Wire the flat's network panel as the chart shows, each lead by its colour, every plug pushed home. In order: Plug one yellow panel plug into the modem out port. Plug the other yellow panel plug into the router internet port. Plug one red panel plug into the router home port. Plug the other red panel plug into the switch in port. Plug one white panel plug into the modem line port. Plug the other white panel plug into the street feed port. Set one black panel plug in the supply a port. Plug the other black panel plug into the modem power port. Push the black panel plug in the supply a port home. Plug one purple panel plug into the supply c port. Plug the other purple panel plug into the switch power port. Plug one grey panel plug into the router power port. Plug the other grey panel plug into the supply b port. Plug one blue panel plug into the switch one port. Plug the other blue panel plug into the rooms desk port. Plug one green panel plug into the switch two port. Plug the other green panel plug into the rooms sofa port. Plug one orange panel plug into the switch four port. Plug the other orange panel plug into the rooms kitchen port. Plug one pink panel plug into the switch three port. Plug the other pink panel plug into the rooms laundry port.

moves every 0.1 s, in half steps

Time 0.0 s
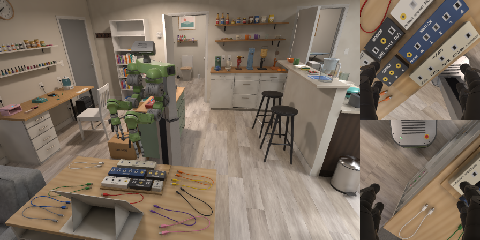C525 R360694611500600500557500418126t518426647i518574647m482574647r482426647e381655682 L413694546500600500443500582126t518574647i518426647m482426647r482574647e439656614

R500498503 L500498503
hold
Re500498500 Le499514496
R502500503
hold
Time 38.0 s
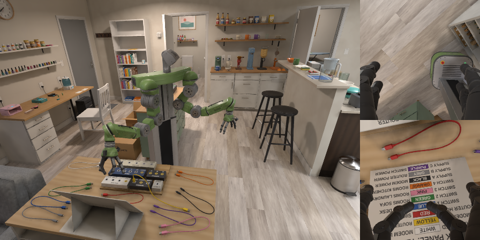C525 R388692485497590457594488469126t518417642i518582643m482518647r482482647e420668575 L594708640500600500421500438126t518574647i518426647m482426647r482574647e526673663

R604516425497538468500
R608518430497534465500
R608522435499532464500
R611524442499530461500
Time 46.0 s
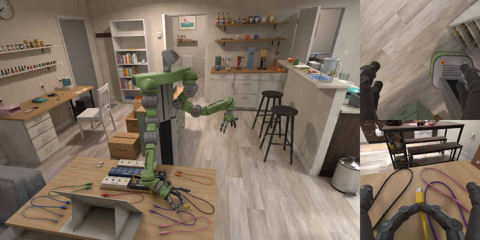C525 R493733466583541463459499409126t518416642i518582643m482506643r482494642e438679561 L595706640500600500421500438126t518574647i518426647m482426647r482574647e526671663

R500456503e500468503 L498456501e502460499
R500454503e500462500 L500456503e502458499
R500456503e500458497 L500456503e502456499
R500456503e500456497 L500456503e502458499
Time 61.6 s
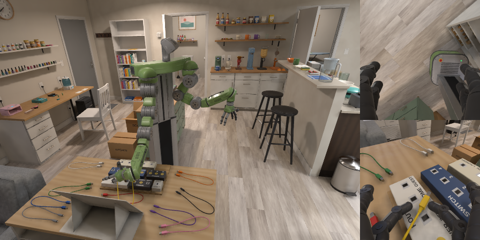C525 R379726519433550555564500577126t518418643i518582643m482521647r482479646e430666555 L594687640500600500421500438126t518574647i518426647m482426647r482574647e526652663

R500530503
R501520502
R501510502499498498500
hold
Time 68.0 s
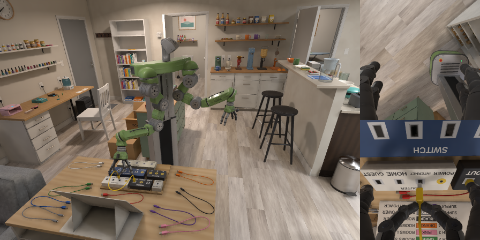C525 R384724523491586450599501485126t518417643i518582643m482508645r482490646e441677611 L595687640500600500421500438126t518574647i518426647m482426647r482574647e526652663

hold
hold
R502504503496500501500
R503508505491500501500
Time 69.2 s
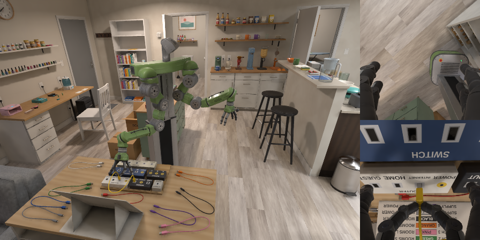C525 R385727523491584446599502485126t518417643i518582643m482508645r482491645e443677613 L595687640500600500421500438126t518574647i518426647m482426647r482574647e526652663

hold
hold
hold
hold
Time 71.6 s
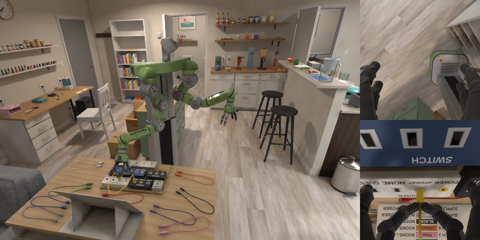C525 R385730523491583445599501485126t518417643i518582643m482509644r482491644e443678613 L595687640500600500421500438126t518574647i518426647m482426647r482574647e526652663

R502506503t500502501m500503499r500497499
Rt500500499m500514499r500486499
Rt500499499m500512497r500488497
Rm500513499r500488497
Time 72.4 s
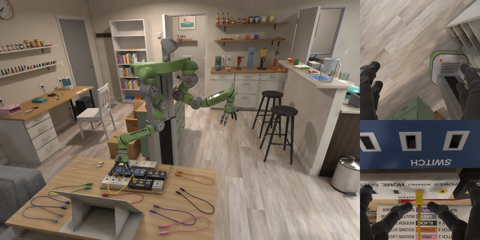C525 R385730523491584446599501486126t518416642i518582643m482519646r482479646e443678613 L595687640500600500421500438126t518574647i518426647m482426647r482574647e526652663

Rt500501500m500498501
hold
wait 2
Rt500509503i500495502
Rt500531507i500490503
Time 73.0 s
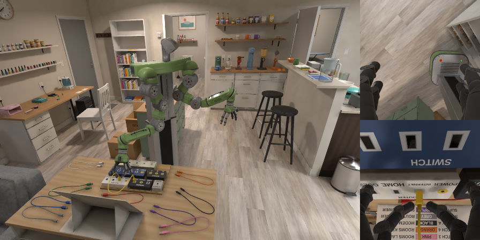C525 R385730523491584446599501486126t518420643i518582643m482518647r482482647e443678613 L595687640500600500421500438126t518574647i518426647m482426647r482574647e526652663

Rt500531506i500481507
Rt500528501i500481505
Rt500515498i500483503
Rt500508498i500488501
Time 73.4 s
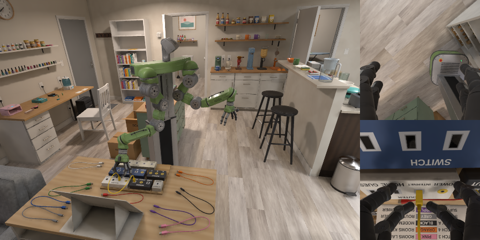C525 R385730523491584446599501486092t518456648i518564649m482518647r482482647e443678613 L595687640500600500421500438126t518574647i518426647m482426647r482574647e526652663

Ri500485501
Ri500480502
Ri500476502
Ri500471502
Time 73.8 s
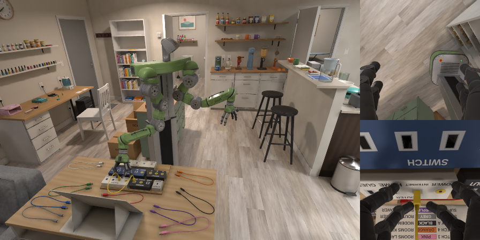C525 R386730523491584446599501485086t518459647i518561648m482518647r482481647e443678613 L595688640500600500421500438126t518574647i518426647m482426647r482574647e526652663

Ri500470502r500502499
Rr500504498
Rr500506498
Ri500472501r500509497
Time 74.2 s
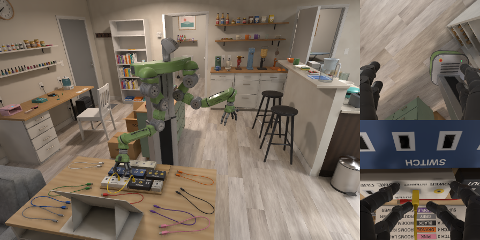C525 R386730523492584446599500485084t518459647i518558649m482518647r482479647e443678613 L595688640500600500421500438126t518574647i518426647m482426647r482574647e526652663

Rr500511497
Rr500513496
R493500500r500514496
Rr500515495
Rr500516495
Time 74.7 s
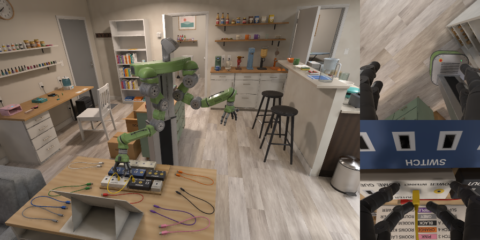C525 R385730523492584446599500485084t518459647i518559649m482518647r482481647e443678613 L595688640500600500421500438126t518574647i518426647m482426647r482574647e526652663

Rr500516495
R496498501r500517495
R497488510r500517494
R501474522500500500500r500518494
R504452534500498500500r500515494
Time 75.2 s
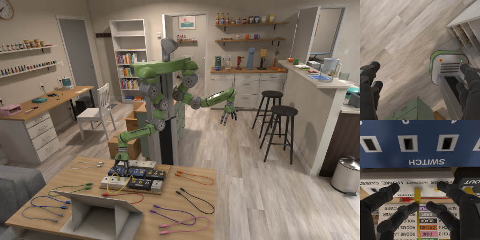C525 R385727526491584446599500485059t518459647i518534650m482518647r482493643e444677614 L594687640500600500421500438126t518574647i518426647m482426647r482574647e526652663

R505432538501498502500r500504498
R499408533510490510500r500491503
R489392525520482518500r500487505
R475384510530472528500r500489504
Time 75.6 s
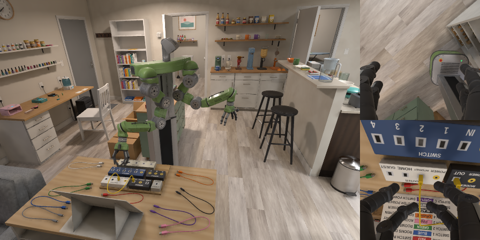C525 R384708532488587453599510494056t518459647i518531650m482518647r482487645e445674615 L595688641500600500421500438126t518574647i518426647m482426647r482574647e526652663

R466392497539466534500r500493502
R460410485542462539500
R458430476545462539500
R460450467545462539500e451488424
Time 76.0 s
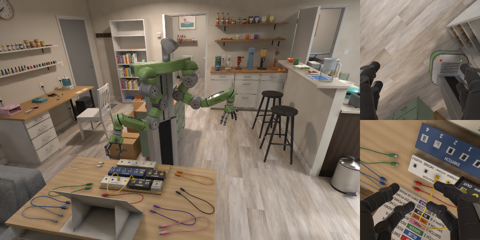C525 R376691529473593475591534526056t518459647i518531650m482518647r482483647e434669603 L594687640500600500421500438126t518574647i518426647m482426647r482574647e526652663

R460462462544460540500e462494426
R463476458544460540500
R465484454544460540500
R469492451544460540500
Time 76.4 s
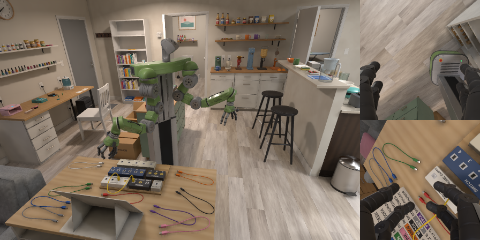C525 R368686521452587492567542561056t518459647i518531650m482518647r482483647e427668588 L595687640500600500421500438126t518574647i518426647m482426647r482574647e526652663

R472500447542460541500
R476506443542460541500
R480512441542460541500
R483516438542460541500
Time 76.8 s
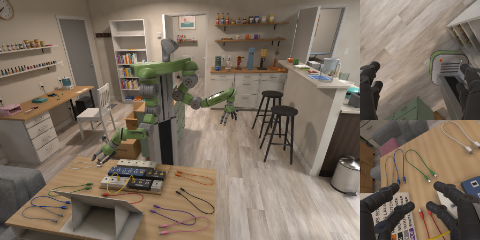C525 R363687509430571500534534588056t518459647i518531650m482518647r482482647e427671578 L595687640500600500421500438126t518574647i518426647m482426647r482574647e526652663

R486520436542460541500
R490522438538462539500
R494524443534464534500
R493522453528470529500
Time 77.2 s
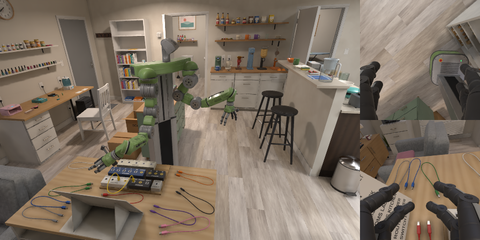C525 R361691496414551497504512599056t518459647i518531650m482518647r482482647e429672572 L595687640500600500421500438126t518574647i518426647m482426647r482574647e526652663

R495520462524476523500
R499516474517482517500
R500510483511486512500
R499506491505492507500
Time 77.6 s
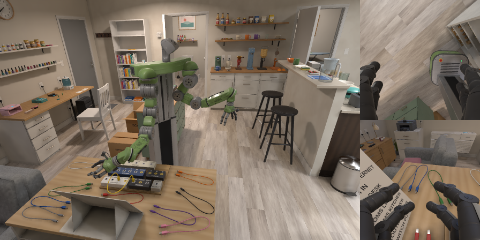C525 R360694490409541493492500600056t518459647i518531650m482518647r482482647e430673570 L594687640500600500421500438126t518574647i518426647m482426647r482574647e526652663

R499502498502496503500
hold
hold
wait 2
R498498504
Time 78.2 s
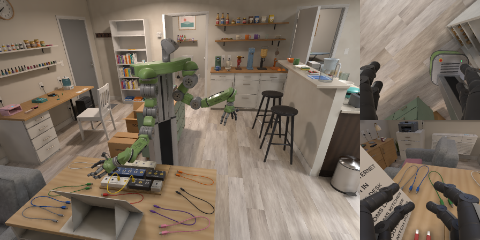C525 R360694490409540492491500600056t518459647i518531650m482518647r482482647e430673571 L594687640500600500421500438126t518574647i518426647m482426647r482574647e526652663

hold
hold
hold
R501502504 L500504503
R500514503e500518500 L500516503e500516500
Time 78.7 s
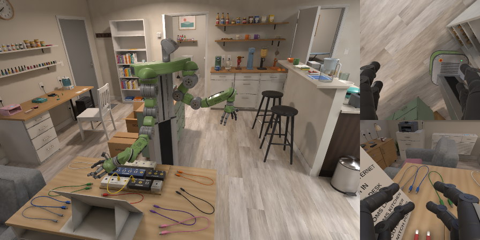C525 R360694490409541492491500600056t518459647i518531650m482518647r482482647e430673571 L594688640500600500421500438126t518574647i518426647m482426647r482574647e526652663

R500530503e500536500 L500532503e500532500
R500542503e500548500 L500544503e500544500
R500542503e500546500 L501542502e500544500
R500534503e500534500 L500534503e500534500
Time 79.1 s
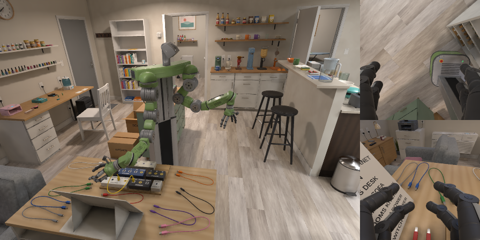C525 R360702490409541492491500600056t518459647i518531650m482518647r482482647e430681571 L595696640500600500421500438126t518574647i518426647m482426647r482574647e526660663

R500516503e500516500 L500518503e500516500
Re499502498 Le500504500
hold
hold
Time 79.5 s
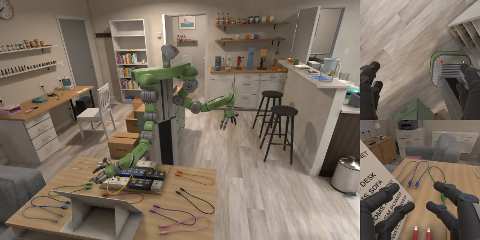C525 R360704490409541492491500600056t518459647i518531650m482518647r482482647e430683571 L594698640500600500421500438126t518574647i518426647m482426647r482574647e526662663

hold
R505516497
R511534495
R521554492
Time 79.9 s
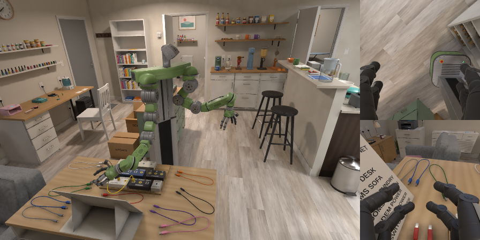C525 R361709489409540492491500600056t518459647i518531650m482518647r482482647e430684570 L595698640500600500421500438126t518574647i518426647m482426647r482574647e526662663

R530564491499500498500
R540566491
R549558492
R551550496
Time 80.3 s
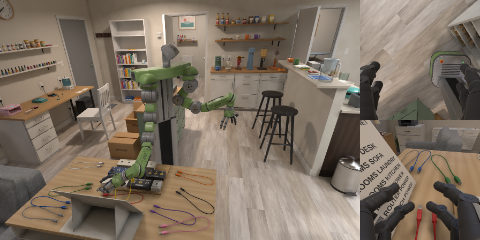C525 R370722487409541492491500600056t518459647i518531650m482518647r482482647e433684568 L594698640500600500421500438126t518574647i518426647m482426647r482574647e526662663

R546542496
R536532499
R528520497
R516512501
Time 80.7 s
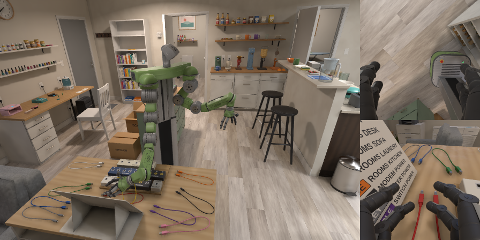C525 R377728486409541492491500600056t518459647i518531650m482518647r482482647e435684567 L595698640500600500421500438126t518574647i518426647m482426647r482574647e526662663

hold
hold
hold
R487508502
R473520500500496500500
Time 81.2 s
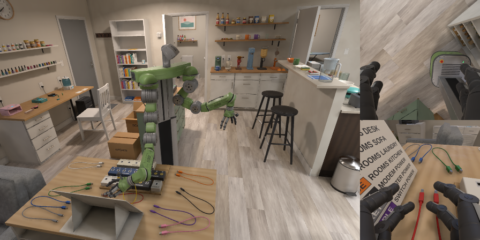C525 R377729486409541492491500600056t518459647i518531650m482518647r482482647e435684566 L595698640500600500421500438126t518574647i518426647m482426647r482574647e526662663

R460532499500494500500
R454540498500492500500 L498498501
R467540499
R484538502
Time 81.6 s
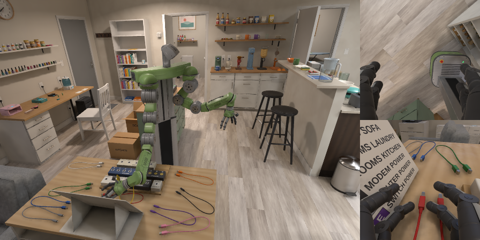C525 R369736486409541489487500599056t518459647i518531650m482518647r482482647e432684565 L594698640500600500421500438126t518574647i518426647m482426647r482574647e526662663

R497532502
R500522503
R501510502
hold
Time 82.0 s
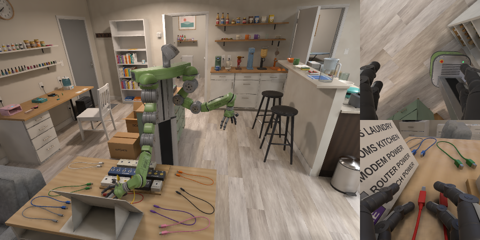C525 R368741485409541488487500599056t518459647i518531650m482518646r482482647e432684563 L595698640500600500421500438126t518574647i518426647m482426647r482574647e526662663

R500502503
hold
Rm500501501
Rm500491501r500509500
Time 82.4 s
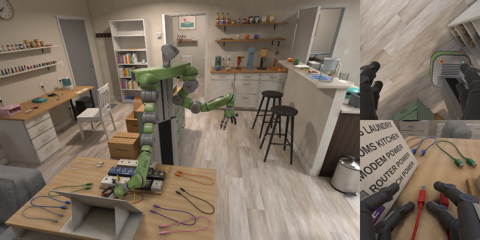C525 R368742486410541488487500599056t518459647i518531650m482517647r482483647e432684563 L594698640500600500421500438126t518574647i518426647m482426647r482574647e526662663

Rm500482497r500519496
Rr500517496
Rm500488496
Rm499490497
Rm499491497
Rm499491497
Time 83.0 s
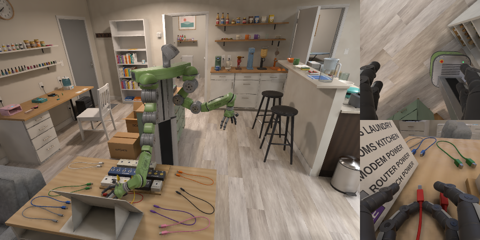C525 R368741486410541488487500599056t518459647i518531650m482511648r482492647e432684563 L595698640500600500421500438126t518574647i518426647m482426647r482574647e526662663

Rm498491497
Rm498491497r501509497
Rm498491497r501509497
hold
hold
Rm500487492r500512492
Rm500486492
hold
Rm500487494r500511494
hold
Rm500488494
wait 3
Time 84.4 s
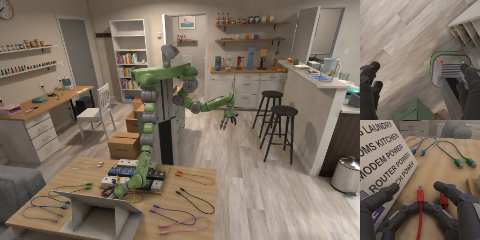C525 R368742486410541488487500599056t518459647i518531650m482510646r482492645e432684563 L594698640500600500421500438126t518574647i518426647m482426647r482574647e526662663

R500476503
R498448504
R493416507
R488398514501504502500
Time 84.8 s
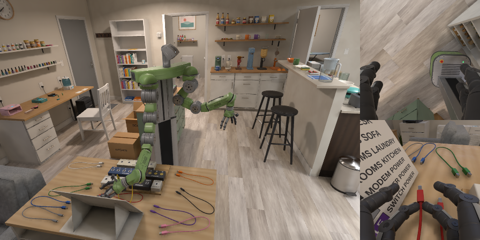C525 R367730486410541488487500599056t518459647i518531650m482510646r482492645e432685567 L594698640500600500421500438126t518574647i518426647m482426647r482574647e526662663

R481390518507514503500
R476392522511524502500
R470396524515530504500
R465400530515532504500
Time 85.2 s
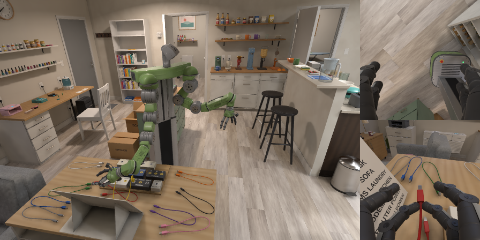C525 R362709491408540506503492600056t518459647i518531650m482510646r482492645e431681565 L594698640500600500421500438126t518574647i518426647m482426647r482574647e526662663

R460402536513532505500e481474460 Le500498500
R454406543513532505500
R451412548515530507500
R447412553513530508500
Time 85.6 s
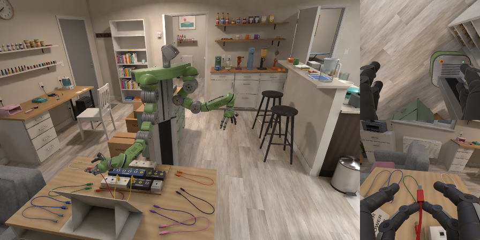C525 R353690500411535529524483596056t518459647i518531650m482510646r482492645e426676558 L594698640500600500421500438126t518574647i518426647m482426647r482574647e526662663

R445420557510528507500
R443422558509528509500
R441428559507528507500
R441432562507528507500
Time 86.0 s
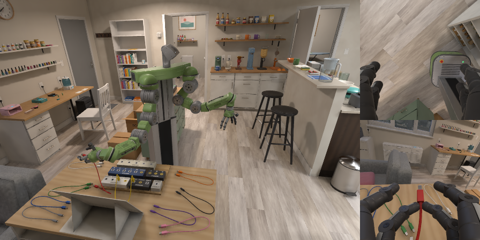C525 R341675512417528548543479588056t518459647i518531650m482510646r482492645e419670555 L594698640500600500421500438126t518574647i518426647m482426647r482574647e526662663

R439434566506526508500
R437436567503524508500
R437438570500524507500
R437440570500524507500
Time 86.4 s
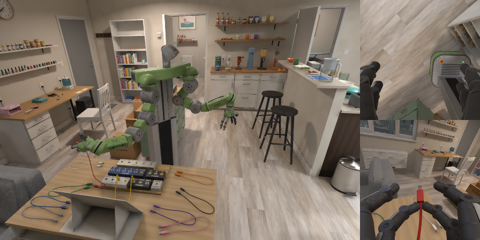C525 R328662526425523562559480578056t518459647i518531650m482510646r482492645e411666554 L594698640500600500421500438126t518574647i518426647m482426647r482574647e526662663

R436442573500524507500
R436442573499524508500
R436442573496522508500
R436444573495522506500
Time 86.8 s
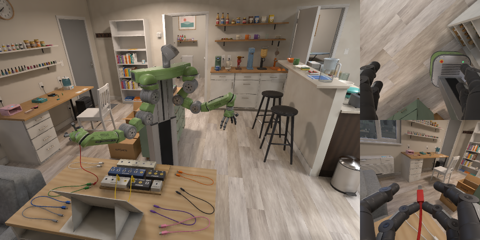C525 R315650541436521574572484567056t518459647i518531650m482510646r482492645e400659554 L594698640500600500421500438126t518574647i518426647m482426647r482574647e526662663

R436442575492522506500
R438444574491524504500
R438442574489524505500
R439438573488524504500
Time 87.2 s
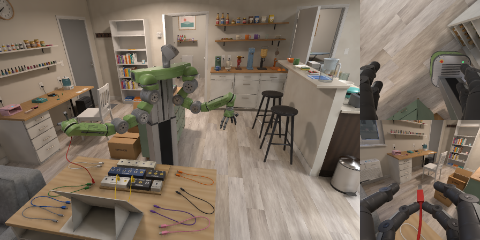C525 R302639556449524582583491554056t518459647i518531650m482510646r482492645e388649556 L594698640500600500421500438126t518574647i518426647m482426647r482574647e526662663

R444438570486524505500
R451438562485522503500
R458440555484522502500e443424509 Le500498500
R463440548484520502500e448416510
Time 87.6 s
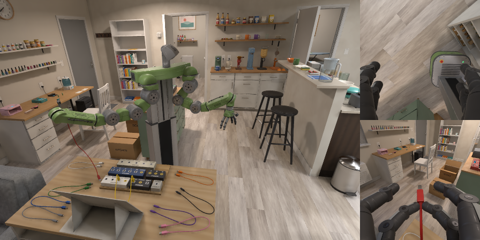C525 R292627568463532587592497540056t518459647i518531650m482510646r482492645e375634558 L594698640500600500421500438126t518574647i518426647m482426647r482574647e526662663

R470442541487518502500
R477444534490514500500
R485450523493508500500
R490452517
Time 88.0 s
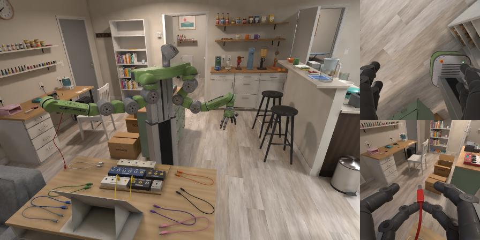C525 R288617574470538588595500532056t518459647i518531650m482510646r482492645e368616560 L594698640500600500421500438126t518574647i518426647m482426647r482574647e526662663

R495460511
R497464507
R500474503
R502480503
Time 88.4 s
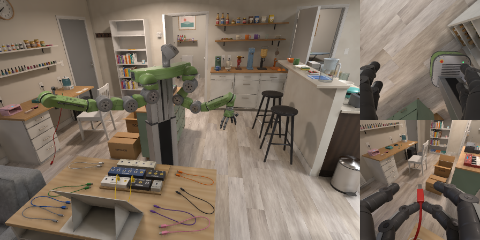C525 R287610574470538588595500532056t518459647i518531650m482510646r482492645e367610560 L594698640500600500421500438126t518574647i518426647m482426647r482574647e526662663

R502488503
hold
hold
hold
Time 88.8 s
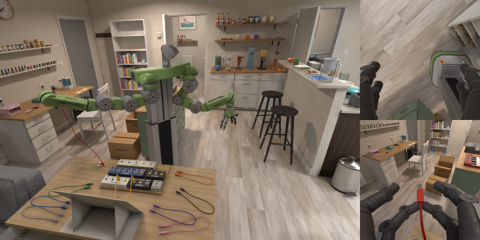C525 R287609575470538588595500532056t518459647i518531650m482510646r482492645e367609560 L594698640500600500421500438126t518574647i518426647m482426647r482574647e526662663

hold
hold
R504500502
hold
